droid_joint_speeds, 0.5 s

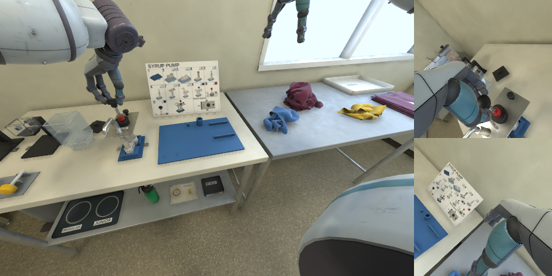R joints 40 100 20 97 98 -82 10, 601 -619 412, 0 0 -100, 100 0 0, 119, tips 21 -14 152, 30 130 154, 6 130 155. L joints 144 15 -107 87 76 -99 110, 820 -4 231, 1 8 -100, -71 -70 -7, 33, tips 22 -32 153, 33 -85 155, 9 -86 154. Torso joints 391. Base. Camera 221 -43 478, 62 -40 -68, -54 -84 0

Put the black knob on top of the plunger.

[0.00, 0.01, 0.00, 0.00, 0.01, 0.00, 0.00, 0.00, 0.000, 0.000, 0.000, 0.000, 0.000, 0.000, 0.000, 0.000, 0.000, 0.03, -0.09, -0.10, -0.02, -0.04, -0.07, -0.01, 0.85, 0.000, 0.000, 0.000, 0.000, 0.000, 0.000, 0.000, 0.000, 0.000, -0.002, 0.000, 0.000, 0.000]
